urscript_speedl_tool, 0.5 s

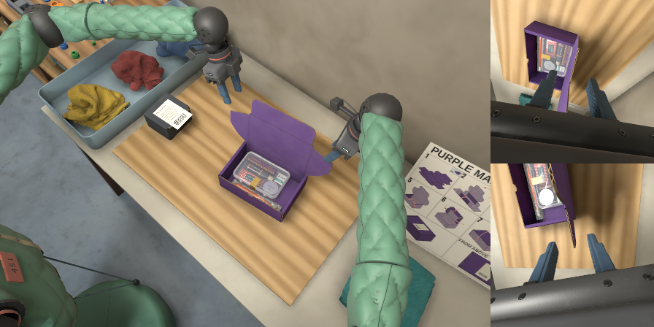R 223 854 502, -30 95 10, 52 8 85, 44. L -48 822 676, 22 95 -23, 53 8 85, 45. Base. Camera 1108, -1 88 48, 100 1 0

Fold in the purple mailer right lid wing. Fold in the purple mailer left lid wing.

speedl(in_tool([-0.003, 0.000, 0.000, 0.00, 0.00, 0.00]), a=5) # right
rq_move(152) # right
speedl(in_tool([0.006, 0.006, 0.055, 0.00, -0.01, 0.00]), a=5) # left
rq_move(150) # left
set_base([0.000, 0.000, 0.002])
